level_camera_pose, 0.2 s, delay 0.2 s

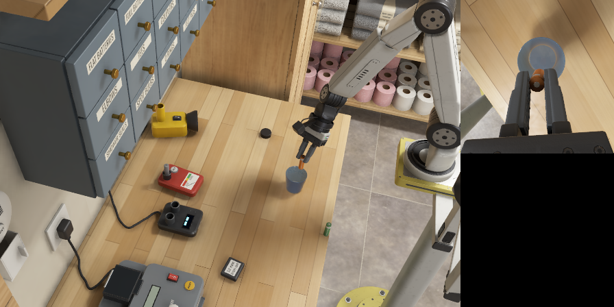R 247 1064 957, -33 87 -37, -75 0 67, 12. Camera 1190, 3 74 67, 100 -4 0
R562766489467587463425500567012

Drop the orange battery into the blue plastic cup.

R559773487467587463425500567000
